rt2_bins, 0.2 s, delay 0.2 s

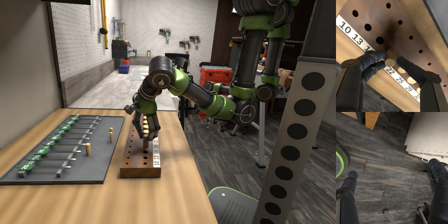R 416 -230 691, 37 -5 -93, 84 -41 36, 126, tips 0 -75 146, 12 74 147, -12 74 147. L 307 479 871, -4 0 -100, 100 -8 -4, 18, tips 0 17 145, 12 -19 147, -12 -18 147. Base. Camera -89 927 1177, 53 -78 -34, -81 -58 6

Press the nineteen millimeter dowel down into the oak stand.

0 128 128 128 128 128 128 0 128 128 128 128 128 128 128 128 128 128 128 133 127 124 126 206 128 128 128 128 128 128 128 128 128 128 128 128
